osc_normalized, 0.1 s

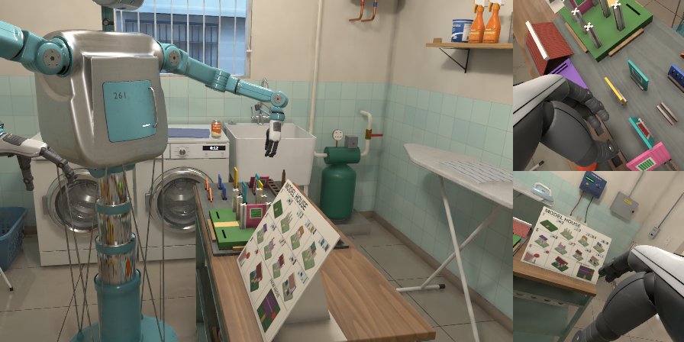R 337 -431 1129, 16 36 -92, 88 38 30, 96, tips 15 -12 123, 21 106 124, 4 106 125. L 281 592 1014, -41 20 -89, -65 62 44, 28, tips 15 -25 124, 24 -68 125, 6 -68 125. Base. Camera 1279 -980 1450, -53 80 -27, 83 56 4

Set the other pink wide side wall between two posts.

[0.000, 0.000, 0.000, 0.000, 0.000, 0.000, -1.00, 0.000, 0.000, 0.000, 0.000, 0.000, 0.000, 0.000, 0.000, 0.000, -0.029, 0.088, -0.019, 0.021, 0.038, 0.003, 0.41, 0.000, 0.000, 0.000, 0.000, 0.000, 0.000, 0.000, 0.000, 0.000, 0.000, 0.000, 0.000]
